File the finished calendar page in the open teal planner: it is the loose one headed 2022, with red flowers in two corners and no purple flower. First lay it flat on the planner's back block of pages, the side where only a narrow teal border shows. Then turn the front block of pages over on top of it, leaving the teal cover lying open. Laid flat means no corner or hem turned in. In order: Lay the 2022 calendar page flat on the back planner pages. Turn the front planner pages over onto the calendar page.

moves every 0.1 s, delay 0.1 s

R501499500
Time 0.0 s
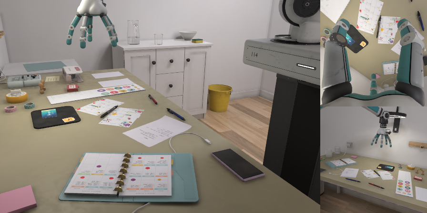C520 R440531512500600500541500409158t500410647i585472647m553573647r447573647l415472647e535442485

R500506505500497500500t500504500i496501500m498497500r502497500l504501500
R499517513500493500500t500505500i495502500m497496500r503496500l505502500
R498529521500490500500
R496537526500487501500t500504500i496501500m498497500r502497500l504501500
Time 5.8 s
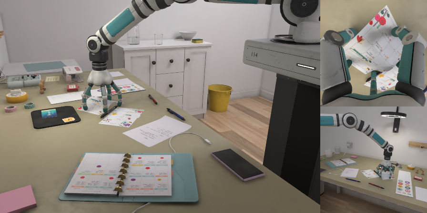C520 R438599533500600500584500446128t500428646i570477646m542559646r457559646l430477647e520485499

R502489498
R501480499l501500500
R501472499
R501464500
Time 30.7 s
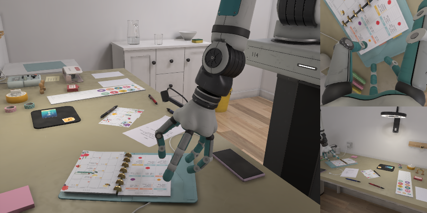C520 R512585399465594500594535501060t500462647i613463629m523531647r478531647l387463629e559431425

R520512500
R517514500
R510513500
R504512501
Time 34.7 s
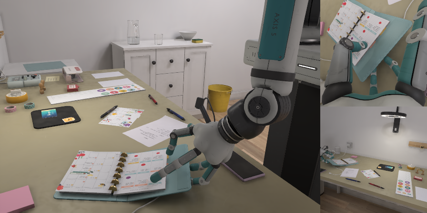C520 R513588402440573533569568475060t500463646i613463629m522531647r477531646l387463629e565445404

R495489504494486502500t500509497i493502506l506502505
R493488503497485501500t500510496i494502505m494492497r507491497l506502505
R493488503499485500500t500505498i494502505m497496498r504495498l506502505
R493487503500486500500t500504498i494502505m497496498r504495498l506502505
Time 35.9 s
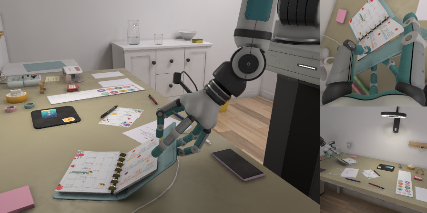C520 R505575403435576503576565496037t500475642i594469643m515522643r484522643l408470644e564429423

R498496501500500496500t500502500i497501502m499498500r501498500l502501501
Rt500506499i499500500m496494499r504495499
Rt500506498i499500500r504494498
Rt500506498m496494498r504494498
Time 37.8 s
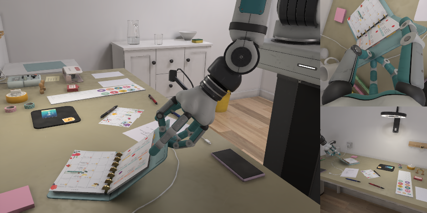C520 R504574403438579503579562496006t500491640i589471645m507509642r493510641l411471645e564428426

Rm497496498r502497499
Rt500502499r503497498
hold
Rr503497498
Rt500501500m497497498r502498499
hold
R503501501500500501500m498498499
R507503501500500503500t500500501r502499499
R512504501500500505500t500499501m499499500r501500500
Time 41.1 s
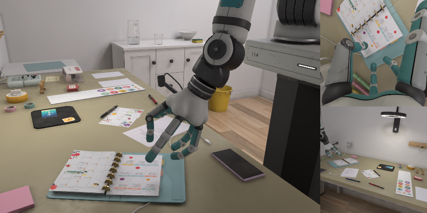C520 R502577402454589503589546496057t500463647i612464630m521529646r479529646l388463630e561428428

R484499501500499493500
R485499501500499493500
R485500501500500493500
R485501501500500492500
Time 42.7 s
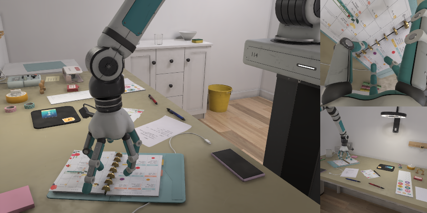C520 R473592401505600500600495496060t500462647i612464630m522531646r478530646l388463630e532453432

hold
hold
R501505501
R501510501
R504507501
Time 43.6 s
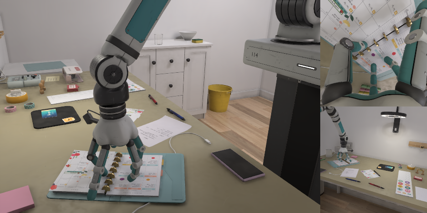C520 R476595401505600500600495496060t500462647i612464630m522531646r478530646l388463630e532454431

R520499500
R521499500
R520500500
R516500500t500502499
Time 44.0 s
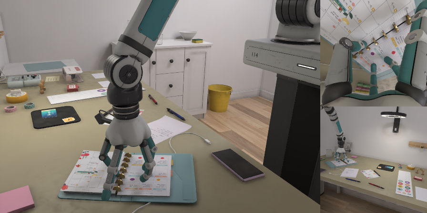C520 R484595401505600500600495496061t500461647i612464630m522531646r478530646l388463630e535451430

R512500501
R507499501
Rt500503499
Rt500502500
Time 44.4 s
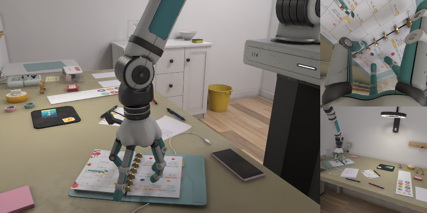C520 R489595401505600500600495496060t500461646i612464630m522531646r478530646l388463630e537448430

hold
Rt500502500
R499495501
R498491501
R501486500499499504500
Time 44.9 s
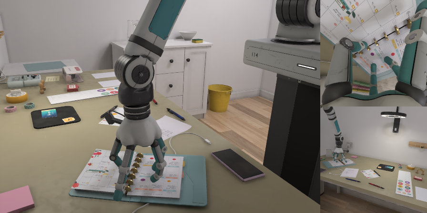C520 R489594401505600500600495496059t500463646i612464630m522531646r478530646l388463630e537448430

R508483499499497508500t500499500
R519482496500497511500
R526485495500497512500
R525491494500497511500t500499500
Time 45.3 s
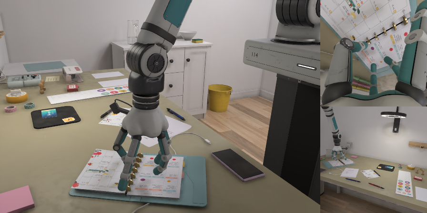C520 R492588400495600499600505499059t500463646i612464630m522531646r478530646l388463630e544440430

R522496495500497510500
R520498496500498509500
R517500497500498507500
R514502498500498506500
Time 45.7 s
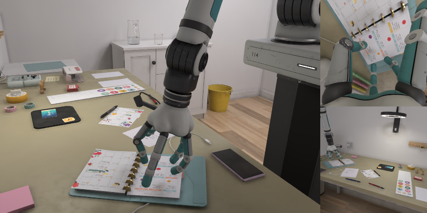C520 R502585397479598499598521503060t500462646i612464630m522531646r478530646l388463630e553434428

R512502498500499505500
R512502498500499505500
R512503498499499505500
R511505498499499505500
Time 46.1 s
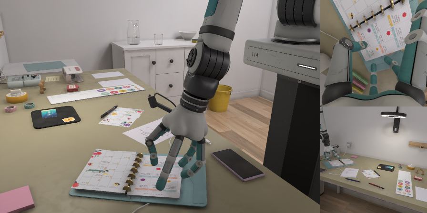C520 R507586396471596499595529505060t500462646i612464630m522531646r478530646l388463630e556433425

R509508499500499506500
R507509499500498505500
R504505499499499503500
hold
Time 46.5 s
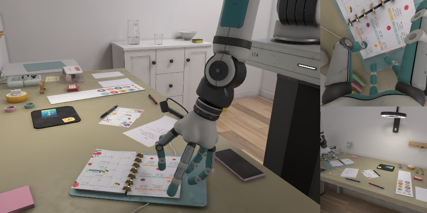C520 R512590394463593497593537508060t500462646i612464630m522531646r478530646l388463630e557435420

hold
R499500501500501500500
R497504498500505500500
R495508495500508500500
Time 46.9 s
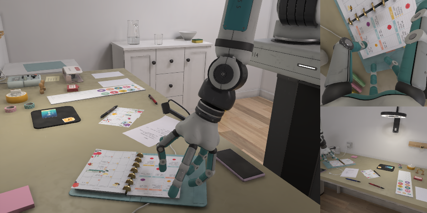C520 R511590394463593497592538507060t500462646i612464630m522531646r478530646l388463630e557436420

R496508496500506500500
R497506499
R499504502
hold
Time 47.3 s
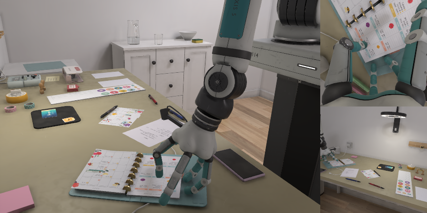C520 R509594392463593500593537499060t500462646i612464630m522531646r478530646l388463630e555439417

R500500501
Rr500501500
hold
hold
R500499501497499500500m500501501
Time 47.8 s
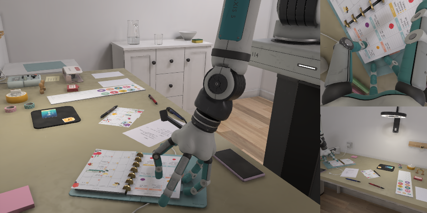C520 R509595393463593500593537499059t500462646i612464630m522530646r478530646l388463630e555440417

R500498502495499500500r499502501
R500498503494499500500r499501501
R500499503494498500500
R500499502494498501500
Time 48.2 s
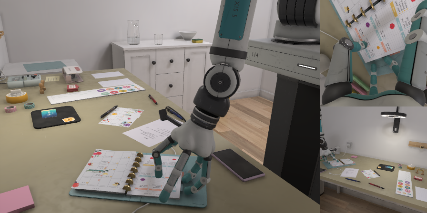C520 R509594393463593493593537498060t500462646i612464630m522530647r477532647l388463630e554439419

R500499502494499500500
R501499501496499500500r501499499
Rm501502500
hold
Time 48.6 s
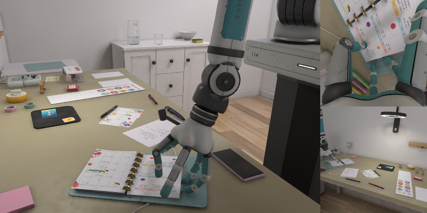C520 R509594393463592486593537498060t500462646i612464630m522530647r478531647l388463630e553438421

hold
hold
R499499502m501502501
hold
R499499501499500501500m501502501
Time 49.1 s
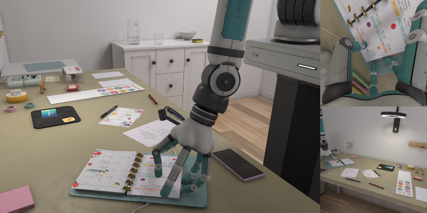C520 R509594393463592486593537498060t500462646i612464630m522531646r478530646l388463630e553438421

R499499501499501504500
R501498502498502509500
R503497502498502514500
R504497501501502517500
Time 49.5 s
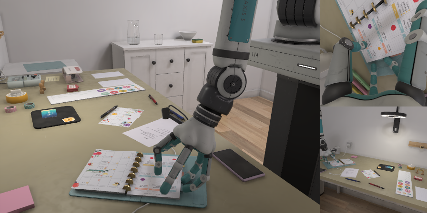C520 R509593393454588485589546495060t500462646i612464630m522532647r478530646l388463630e553439420

R503496500505502517500
R502496498510501514500m502500500
R501496497515500511500m502498500
R500496496517500507500
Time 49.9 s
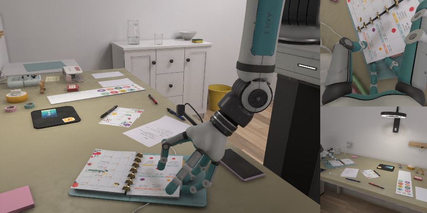C520 R509591393434575497575566502062t500462646i612464630m523534647r478530646l388463630e560444409

R500496497518500504500
R498496497519502502500m501497500
R497497497518504501500
R496498498515508500500m500497499
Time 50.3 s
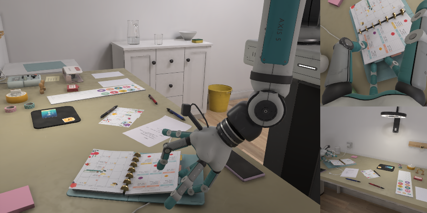C520 R508590391432571517573566517061t500462646i612464630m523532647r478530646l388463630e564446404

R495498501512513499500m500497499
R494498503508516499500
R493498504503518499500
R493498504501519500500m500498500
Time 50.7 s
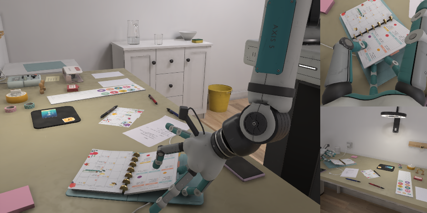C520 R506589392439568541577563512060t500462646i612464630m523531646r478530646l388463630e564452400

R494498505500519500500
R495498505498518501500m499498500
R495497505496515502500
R497496505492509505500
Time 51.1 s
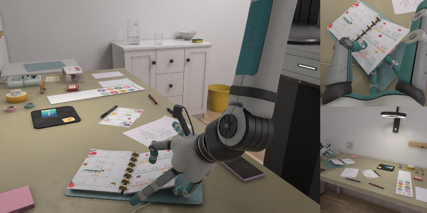C520 R504589394452568556577563489060t500462646i612464630m523530647r478530646l388463630e560456400

R499495505488503508500m499499500
R500495506486499508500
R500496506486497508500r500499500
R499496505487493507500m499500500
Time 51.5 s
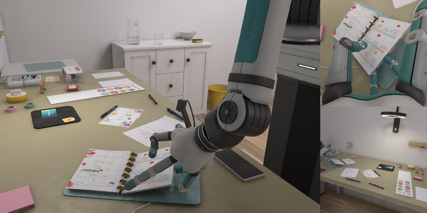C520 R503587396447572545569567474060t500462646i612464630m523529647r477532647l388463630e560451403

R498496504490491505500m499500500
R499498502495494502500m500501500
R500499501498498501500
hold
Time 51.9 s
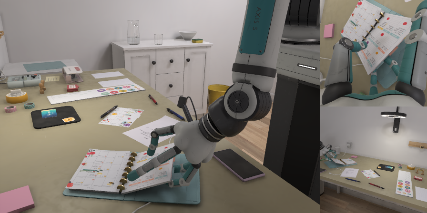C520 R502587396439573531568568472060t500462646i612464630m522530647r478531647l388463630e561445407

Rr500499500
R500498502500498500500
R496494504501492499500
R492489506501486497500
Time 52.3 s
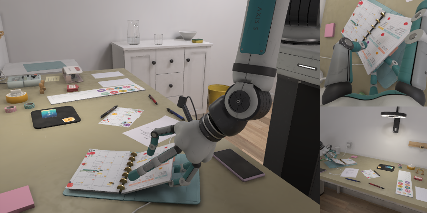C520 R502586396438573529568568474060t500462646i612464630m522530647r478531647l388463630e561445407

R488485508500485493500
R485483510499487490500r500498500
R483484510499490487500
R482486511500493486500r500499500
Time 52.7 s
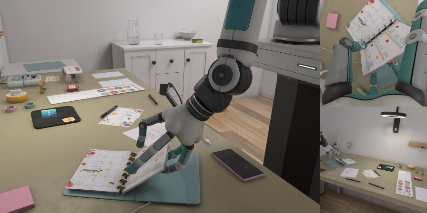C520 R496580399443580516580559490060t500462646i612464630m522531647r477530647l388463630e559437417

R481488510500496486500r500501500
R483490509500499487500
R484492509500499488500
R483493510500500488500
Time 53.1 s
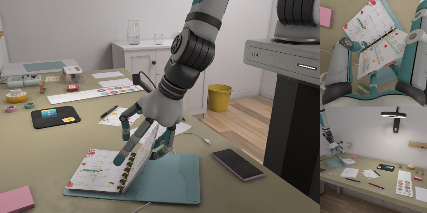C520 R489576403460591514591541494060t500462646i612464630m522531647r477531647l388463630e555432427

R482495510499501487500
R483497509498501486500
R482498509497501484500
R480499508496501482500
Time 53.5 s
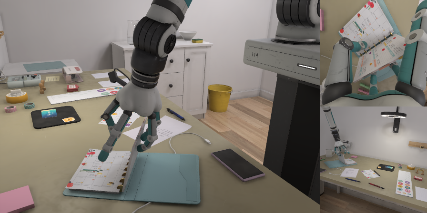C520 R481574407479597513597522492060t500462646i612464630m522531647r477531647l388463630e549434433

R481501507495501482500
R483502506494501483500
R485503504494501483500
R486505503495501484500
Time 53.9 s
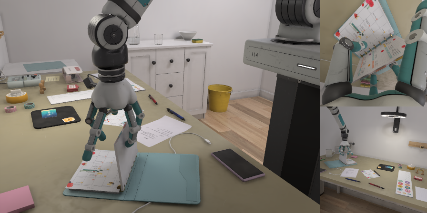C520 R473575409507600505599494489060t500462646i612464630m522531647r477531647l388463630e539442437

R486508503495501485500
R486512503496500487500
R486515503496500490500
R487516503497500493500
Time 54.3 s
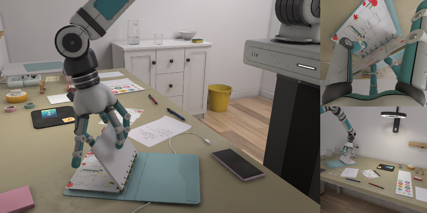C520 R467580410528596499595472490060t500462646i612464630m522531647r477531647l388463630e527456439

R488517503498500496500
R489517502499500498500
R489516502
R490513502
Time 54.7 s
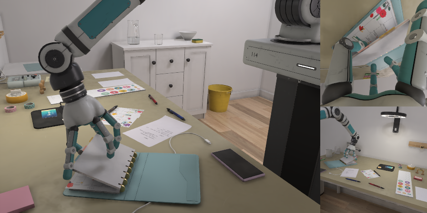C520 R462588410534594496593465491061t500462646i612464630m522531647r477531647l388463630e521470440

R490508502
R490504502
R490502502
R490500502
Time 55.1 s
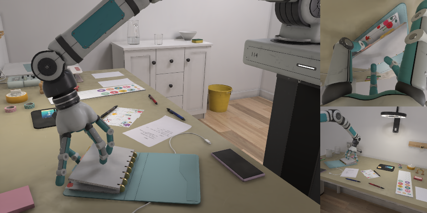C520 R457591411534594496593466491061t500462646i612464630m522531647r477531647l388463630e519478440

R494499502
hold
hold
R501497500m500501500
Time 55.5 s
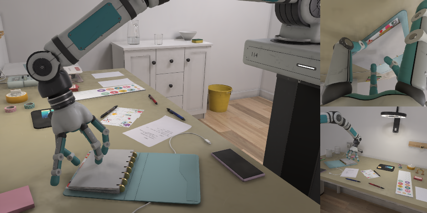C520 R455591411534594496593466490061t500462646i612464630m522531647r477531647l388463630e518481440

R502485501501500503500t500496500m503504500r498503500
R504471502501500506500t500493500m505506500r496506500
R509460503501500509500t500490500m506508500r494508500
R514455504501500510500t500489500m507509500r493510500
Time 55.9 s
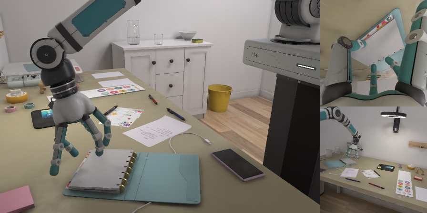C520 R456583412528596497595472490070t500457646i612464630m525535647r475534647l388463630e520472440

R520454505501500510500t500488500m507510500r493510500
R525456505501500510500t500490500m506509500r494509500
R530458504501500510500
R533461504501500510500
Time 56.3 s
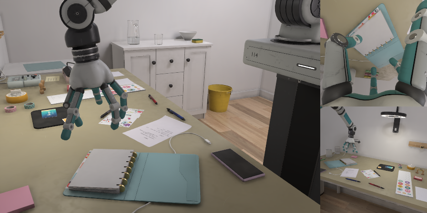C520 R464564413512599498599488490096t500444647i612464630m533545647r467545647l388463630e533445442

R529469503501500508500
R521478501501500506500
R511489500
hold
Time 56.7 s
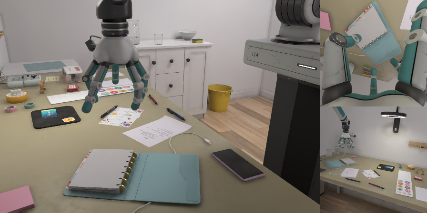C520 R475552414500600499599500489100t500442646i612464630m534547647r466547647l388463630e550428445

hold
hold
hold
R501498501
hold
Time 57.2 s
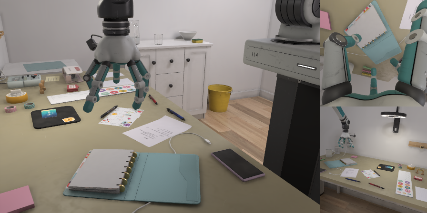C520 R475552414500600500599500489100t500442646i612464630m534547647r466547647l388463630e550428445

hold
hold
hold
hold
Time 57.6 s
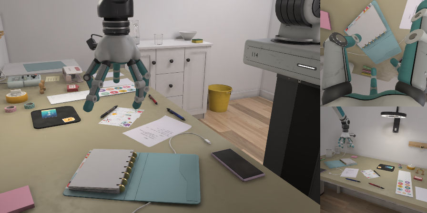C520 R475551414500600500599500489100t500442646i612464630m534547647r466547647l388463630e551427445

hold
hold
hold
hold
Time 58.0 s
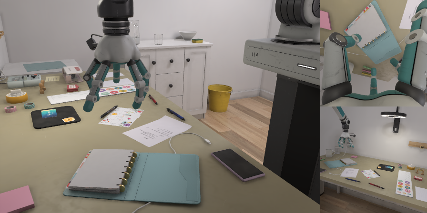C520 R475551414500600500599500489100t500442646i612464630m534547647r466547647l388463630e551427445

done
